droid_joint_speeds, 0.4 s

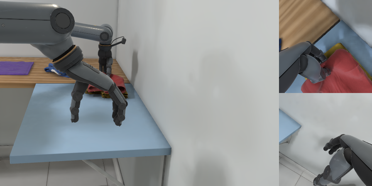R joints 126 109 -122 113 -89 54 -153, 518 -319 203, 0 0 -100, 100 0 0, 78, tips 17 0 124, 28 94 125, 6 94 125, -17 94 121. L joints 69 70 -72 64 91 -83 96, 643 466 68, -2 -54 -84, -5 -84 54, 4, tips 17 -40 122, 25 -60 124, 6 -60 124, -13 -56 121. Torso joints 540. Base. Camera 463 -949 478, 23 92 -32, 97 -22 7

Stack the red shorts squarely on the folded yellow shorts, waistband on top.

[0.00, 0.00, 0.00, 0.00, 0.00, 0.00, 0.00, 0.19, 0.000, 0.000, 0.000, 0.000, 0.000, 0.000, 0.000, 0.000, 0.000, 0.000, 0.000, 0.000, 0.00, -0.02, 0.01, -0.06, 0.02, -0.02, -0.04, 1.00, 0.000, 0.000, 0.000, 0.000, 0.000, 0.000, 0.000, 0.000, 0.000, 0.000, 0.000, 0.000, 0.000, 0.000, 0.000, 0.000]
